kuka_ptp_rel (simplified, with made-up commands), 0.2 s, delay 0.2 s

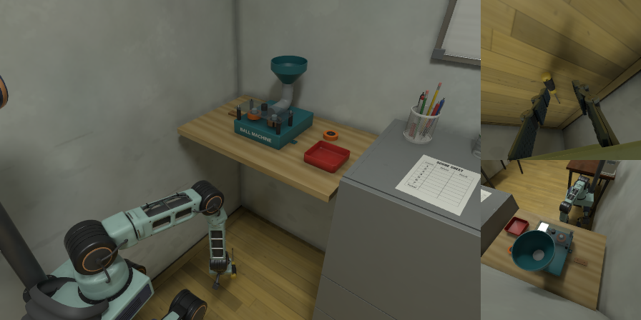R joints 20 91 0 91 -50 -29 -3, 500 -62 151, 39 25 -88, -54 84 0, 49. Torso joints 13. Base. Camera -233 -621 1425, 71 42 -57, 50 -87 -2

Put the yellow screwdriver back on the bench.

PTP_REL {A1 0.01, A2 0.08, A3 0.02, A4 -0.11, A5 -0.08, A6 0.10, A7 0.09}
SET_base({forward 8.6, left 0.0, turn_left 0.00})
